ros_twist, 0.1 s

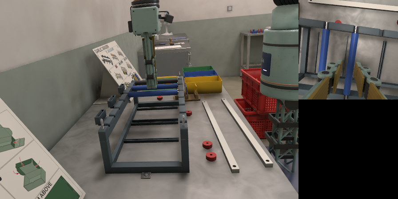R 693 500 167, 0 0 -100, 0 100 0, 32. Base. Camera 600 1302 372, 13 -94 -32, -99 -10 -9

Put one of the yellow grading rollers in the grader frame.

twist: {linear: {x: 0.001, y: -0.208, z: 0.025}, angular: {x: 0.00, y: 0.00, z: 0.00}}
gripper: {position: 0.032}
cmd_vel: {linear: {x: 0.000, y: 0.000}, angular: {z: 0.00}}
